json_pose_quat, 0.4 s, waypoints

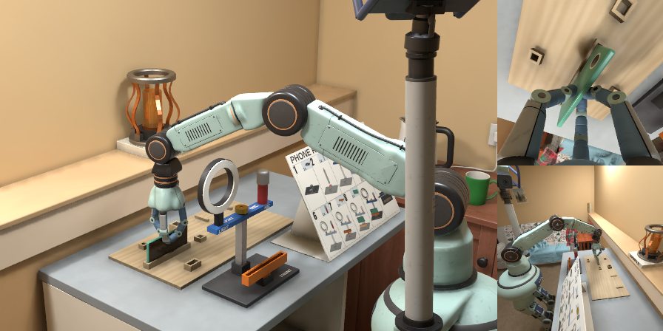R 631 154 930, 0 0 -100, -100 0 0, 5, tips 0 -13 146, 7 6 143, -6 6 144. Base. Camera -494 1313 1719, 56 -75 -34, -80 -60 1
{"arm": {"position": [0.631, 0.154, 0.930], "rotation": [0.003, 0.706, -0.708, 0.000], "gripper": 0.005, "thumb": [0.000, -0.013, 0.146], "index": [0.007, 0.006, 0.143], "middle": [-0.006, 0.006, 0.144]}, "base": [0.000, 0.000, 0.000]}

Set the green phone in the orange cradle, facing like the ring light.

{"arm": {"position": [0.631, 0.154, 0.943], "rotation": [0.003, 0.706, -0.708, -0.001], "gripper": 0.000, "thumb": [0.000, 0.004, 0.136], "index": [-0.001, -0.007, 0.135], "middle": [0.003, -0.007, 0.136]}}
